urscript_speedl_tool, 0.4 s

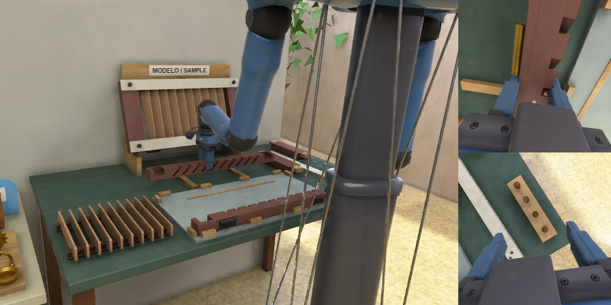R 634 377 1459, -9 85 51, 98 0 18, 94. L -68 492 1423, -1 100 0, 54 0 -84, 45. Base. Camera 558, 2 30 96, 100 -5 0

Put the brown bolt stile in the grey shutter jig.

speedl(in_tool([0.000, 0.000, 0.000, 0.00, 0.00, 0.00]), a=5) # right
rq_move(0) # right
speedl(in_tool([0.003, 0.222, 0.001, 0.00, 0.00, 0.00]), a=5) # left
rq_move(161) # left
set_base([0.000, 0.000, 0.000])
